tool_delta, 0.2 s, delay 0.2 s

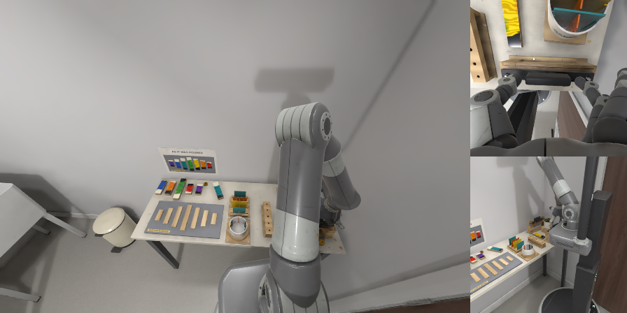R 408 774 376, 1 99 15, 100 0 -8, 105, tips 0 -65 176, 30 124 157, 0 63 178, -30 118 163. Base. Camera 923, 0 67 74, 100 0 0

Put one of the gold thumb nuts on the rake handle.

R505499462500500500501t500500500i500500500m500500500r500506494 B500500500
